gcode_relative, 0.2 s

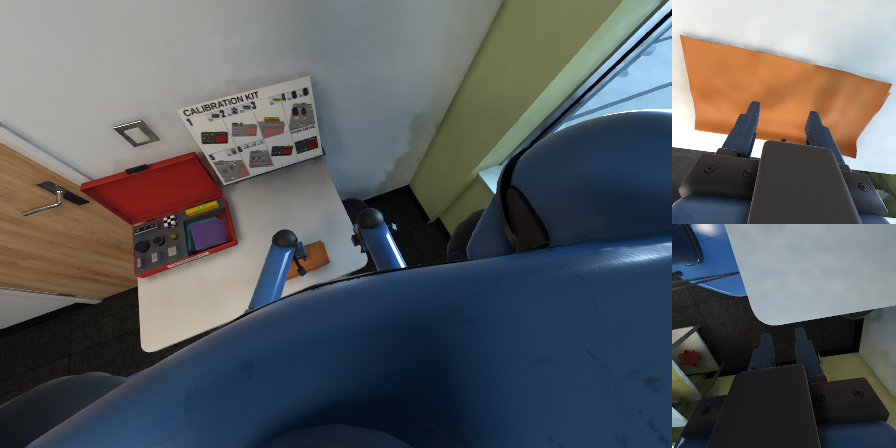R 310 -221 105, 0 0 -100, 100 0 0, 28. L 371 34 37, 0 0 -100, -2 -100 0, 58. Base. Head -22 66. Camera 85 -22 942, 38 -15 -91, -37 -93 0

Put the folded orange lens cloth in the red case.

T2 G91 G1 X0.1 Y0.9 Z-12.8 A0.0 B0.0 C0.0 S62.4
